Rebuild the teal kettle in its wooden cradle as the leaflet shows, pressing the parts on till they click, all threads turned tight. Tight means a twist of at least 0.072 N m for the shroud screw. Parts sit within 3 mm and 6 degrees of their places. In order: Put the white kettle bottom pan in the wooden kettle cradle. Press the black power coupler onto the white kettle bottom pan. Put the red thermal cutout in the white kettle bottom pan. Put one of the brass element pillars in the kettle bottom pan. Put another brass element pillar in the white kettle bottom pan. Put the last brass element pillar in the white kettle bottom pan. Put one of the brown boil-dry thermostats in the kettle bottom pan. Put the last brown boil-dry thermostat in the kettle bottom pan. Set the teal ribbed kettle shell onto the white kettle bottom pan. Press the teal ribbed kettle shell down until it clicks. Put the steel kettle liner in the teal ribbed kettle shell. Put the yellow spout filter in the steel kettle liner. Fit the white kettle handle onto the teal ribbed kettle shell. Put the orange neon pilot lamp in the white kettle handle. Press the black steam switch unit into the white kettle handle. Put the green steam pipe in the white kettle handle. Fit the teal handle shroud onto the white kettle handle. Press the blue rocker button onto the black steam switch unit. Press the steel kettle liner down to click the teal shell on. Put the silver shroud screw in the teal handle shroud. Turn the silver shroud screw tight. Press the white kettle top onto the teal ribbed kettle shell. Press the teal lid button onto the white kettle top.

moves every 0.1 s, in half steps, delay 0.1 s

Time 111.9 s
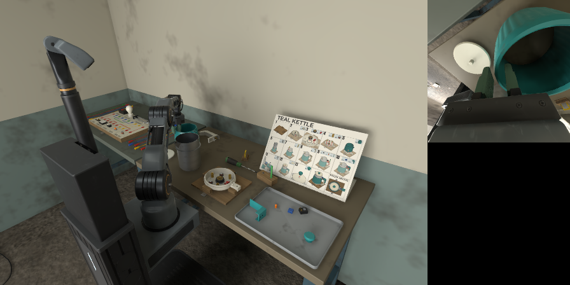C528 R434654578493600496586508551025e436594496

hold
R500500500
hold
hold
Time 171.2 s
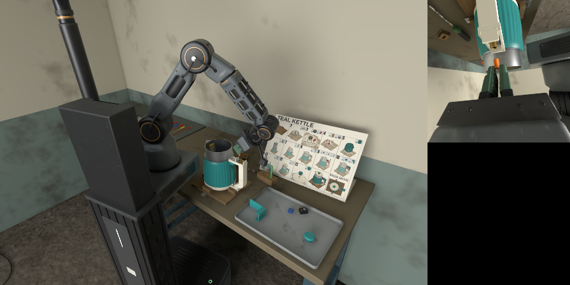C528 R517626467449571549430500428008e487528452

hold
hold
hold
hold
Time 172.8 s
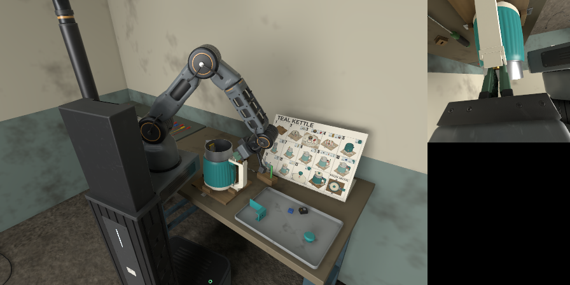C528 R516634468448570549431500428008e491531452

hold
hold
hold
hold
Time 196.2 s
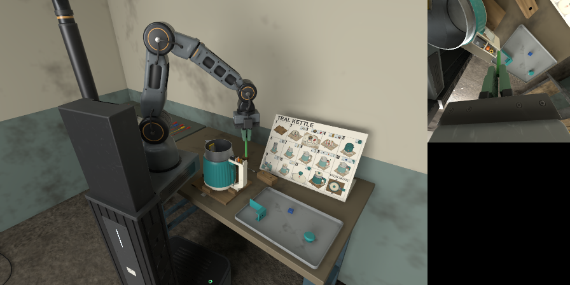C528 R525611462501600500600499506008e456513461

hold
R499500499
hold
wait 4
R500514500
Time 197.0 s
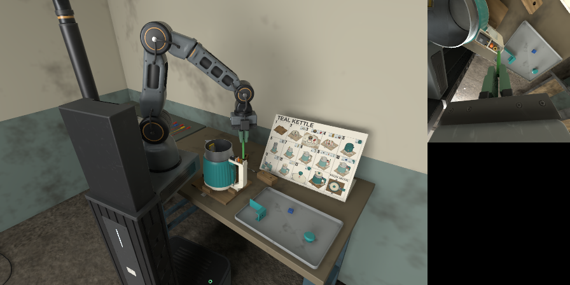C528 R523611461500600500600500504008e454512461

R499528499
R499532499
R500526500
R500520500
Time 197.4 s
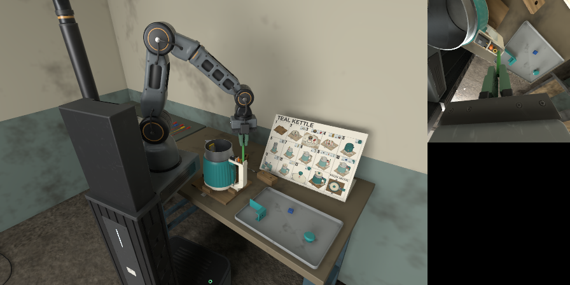C528 R523616461500600500600500504008e457513461

R500516500
R500510500499500499500
hold
hold
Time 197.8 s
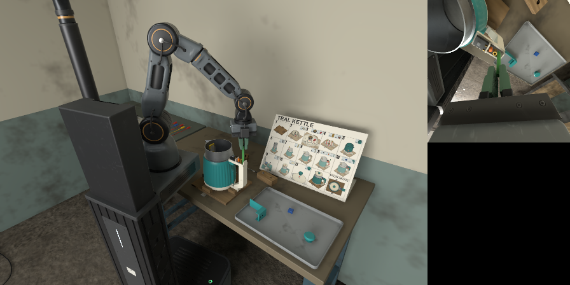C528 R523619461500600499600500504008e459514461

hold
R500526500
R500554500
R500568500
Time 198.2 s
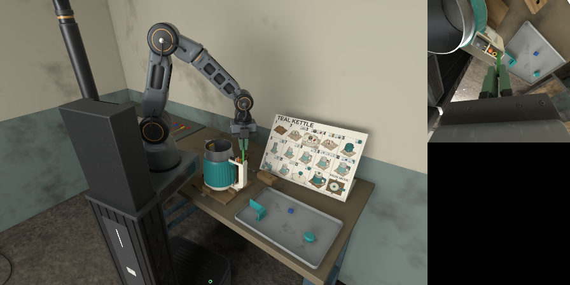C528 R523621461501600499600499504008e461514461

R500564500
R500544500
R500522500
R500508500
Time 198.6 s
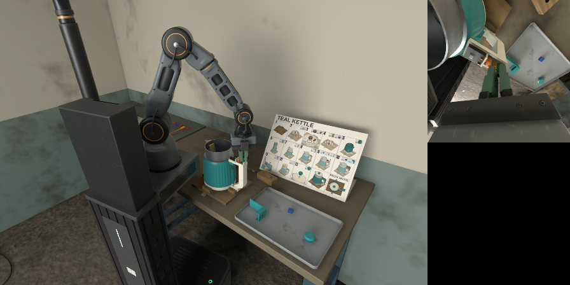C528 R523634461500600499600500505008e470517461

hold
hold
R500500500500500500505
hold
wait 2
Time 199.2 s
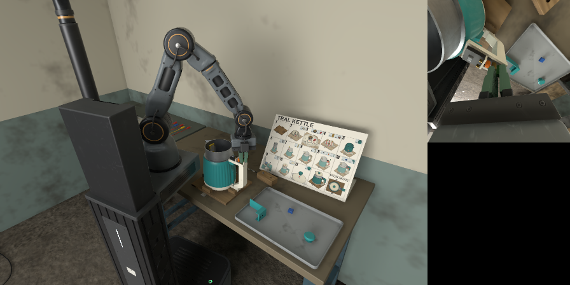C528 R523635461500600499600500505008e471518461

hold
hold
hold
hold
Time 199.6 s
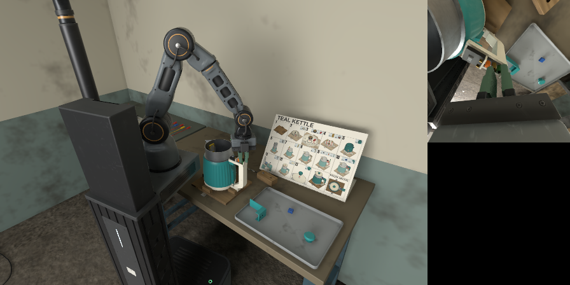C528 R523635461500600499600500505012e471518461

hold
hold
hold
hold
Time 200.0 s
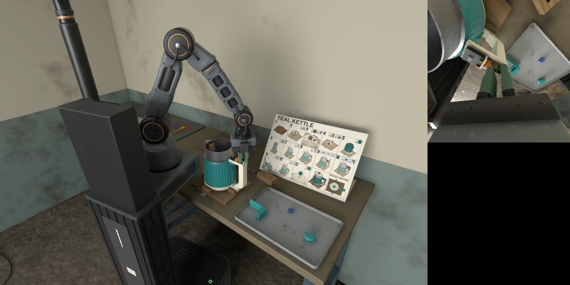C528 R523635461500600499600500505012e471518461

hold
hold
hold
R500490500
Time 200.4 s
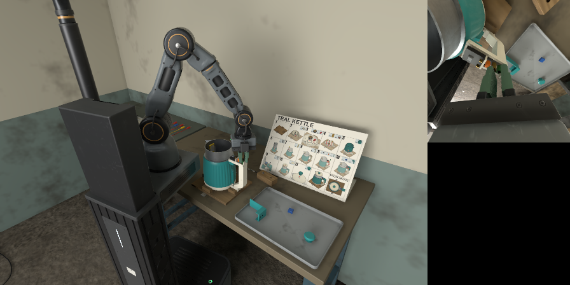C528 R523635461500600499600500505012e471518461

R500480500
R500470500
R501466499501504501500
R503472492504516504500
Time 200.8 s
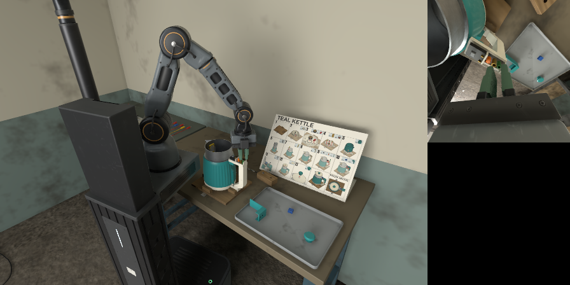C528 R523630461500600500600500504013e467516461

R506482483507532507540
R511498471511554515540
R516512461512576522540
R519522455512586527540
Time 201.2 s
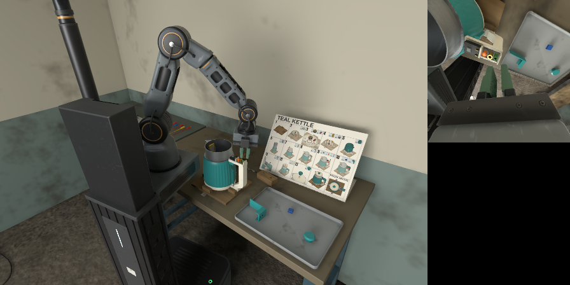C528 R525628456494600506596508474013e468517459

R517526454510586532540
R517530454506584533535
R517534454503584535500
R519538455501582540500
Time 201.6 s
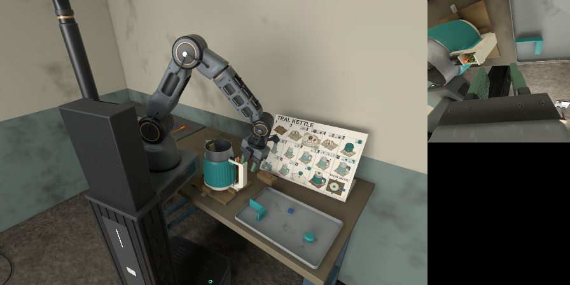C528 R528634447480596521558529424047e480523451

R519540455498580542500
R517542454494578546500
R516546455491576549500
R516552455489574551500
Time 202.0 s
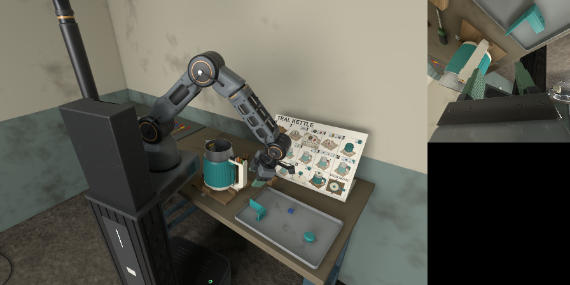C528 R532644436465586537487535407059e496539439

R517558454487572553500
R519570455484568556500
R519580458484562556500
R511576471488544541500
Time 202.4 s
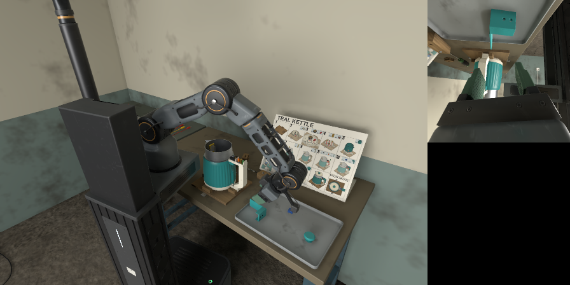C528 R536656427455575548439514422059e503555431

R505560485492524521500
R502532496495508507500
R500510500
hold
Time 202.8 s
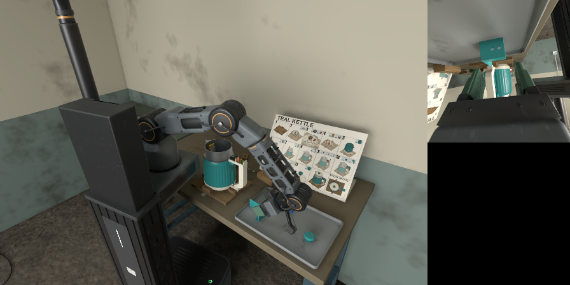C528 R537666424452570552426500433059e507571426

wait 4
R500500500
hold
hold
R503516506
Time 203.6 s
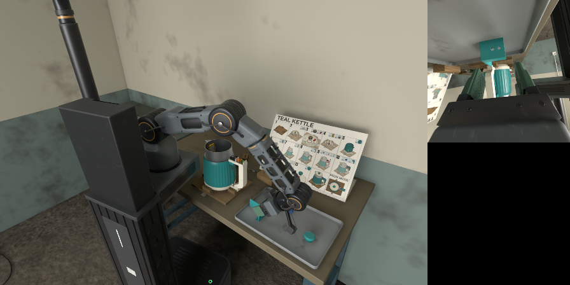C528 R537666424452571552426500432059e507571426

R507534510
R505538509
R503530503
R500518500
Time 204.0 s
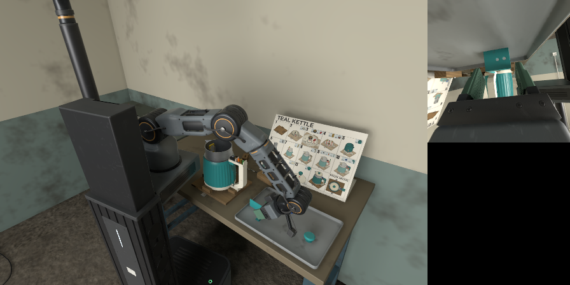C528 R538672426452571552426500432059e509575426

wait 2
R500498500500500500460
R500500500500500500460
R500500500500500500460
hold
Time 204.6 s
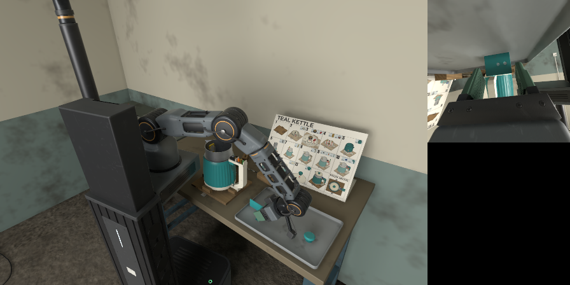C528 R538674426452571552426500432059e509577426

hold
R500500500500500500460
R500500500500500500490
R500500500500500500490
R500500500500500500490
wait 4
R500486500
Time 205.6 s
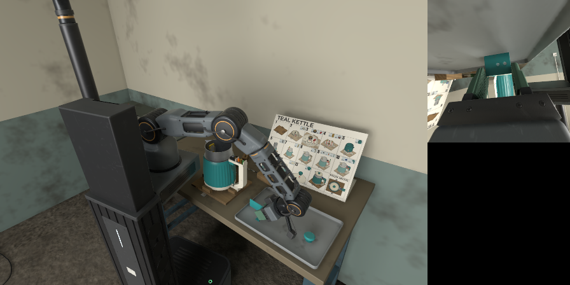C528 R538674426452571552426500432046e509577426

R499470501
R499456501499500501500
R498446504493502504500
R497422511477510510500
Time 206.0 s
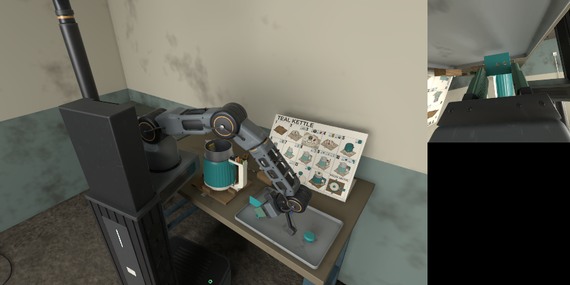C528 R537668426452571552426500432046e508573427

R491402522460516518500
R486404532445524523500
R486420538435528524500
R484436539430532521500
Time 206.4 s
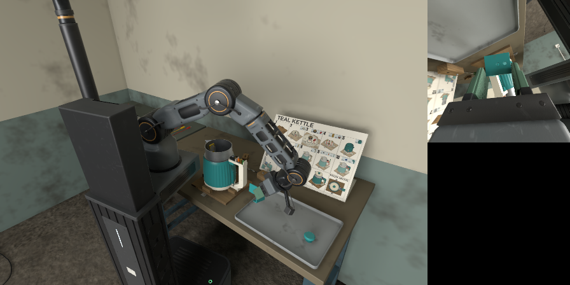C528 R536650430449577538421474445046e504554434

R484448542427534515500
R484458542427534510500
R484464542428534504500
R486468543425536498500
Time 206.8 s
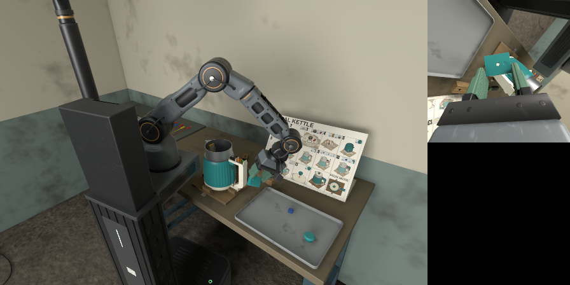C528 R533639438445583508417446487046e499540448

R484470545425536493500
R484474547428536487500
R484476550430534483500
R482478557429534479500
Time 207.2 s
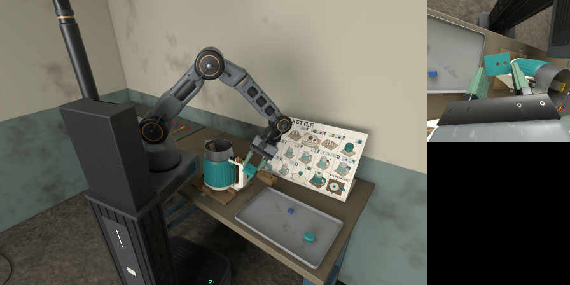C528 R530632448446581477418456536046e495534460

R481482561433530475500
R482488557449522477500
R487492548468514483500
R492496527485508492500
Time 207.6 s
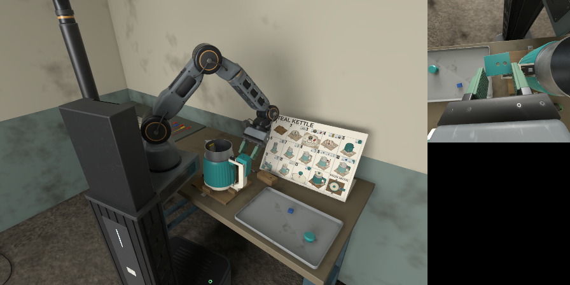C528 R526628460452573451424493565046e492532472

R495500510
hold
hold
hold
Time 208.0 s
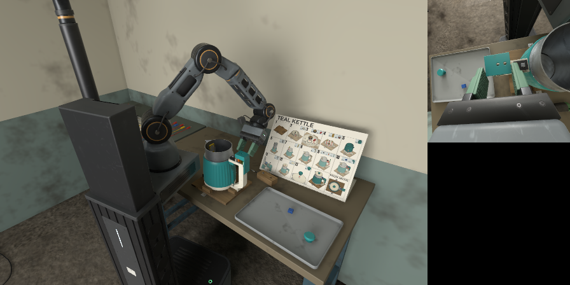C528 R525628464453571448426500567046e491532475

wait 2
R501512507497500506500
R501524513493500510500
R501528513491500508500
R498524507494500505500
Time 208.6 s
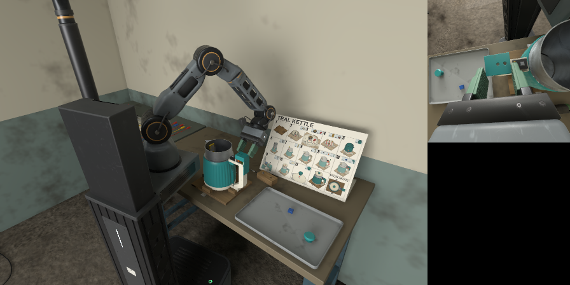C528 R525630465450568446426499567046e494535476

R497516503497500503500
R499512501
R500508500
hold
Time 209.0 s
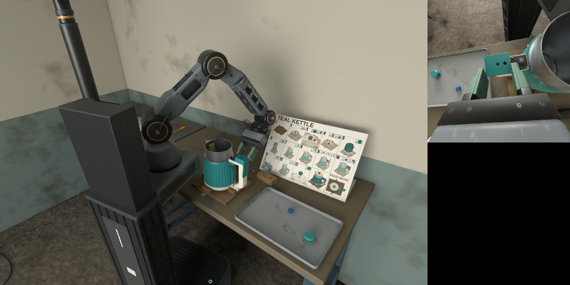C528 R525634466448565444426499567046e497539478

R497502497
R496502496
R497500497503500497500
R499500499507500493500
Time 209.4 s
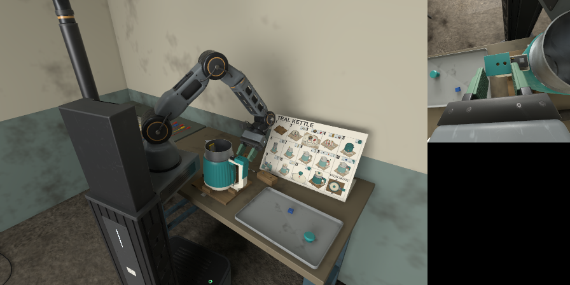C528 R524635466448565444426499567046e497539478

R499500499509500492500
R499502499509500492500
R500502500
hold
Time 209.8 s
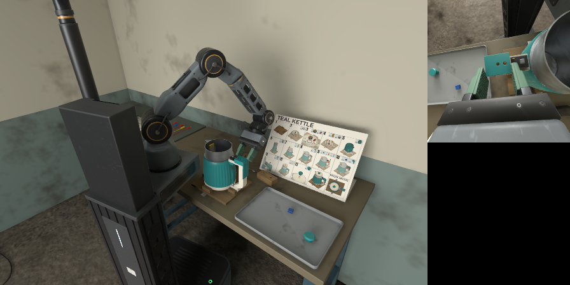C528 R524635465452570448426500567046e495536476

R501502501
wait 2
R500502503501500499510
R500502503501500499504
hold
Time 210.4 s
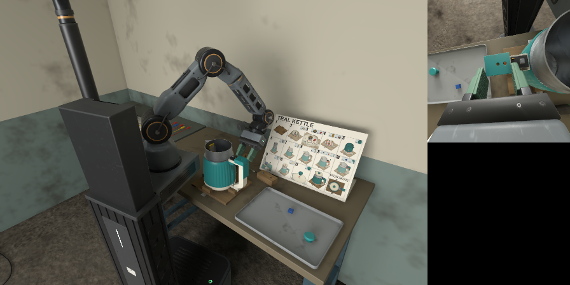C528 R524635466453571448426500567046e494536476

hold
R500502500
hold
hold
hold
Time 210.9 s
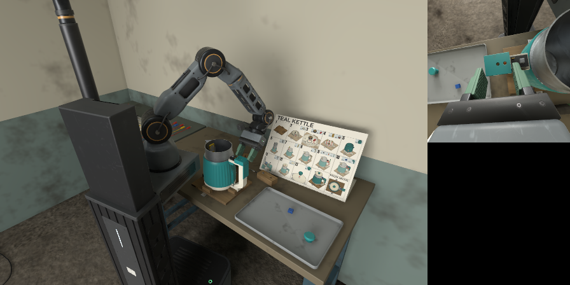C528 R524636466453571448426500567050e494536476

R500490500
R500478500
R500464500
R501454499
R510454493504500499500
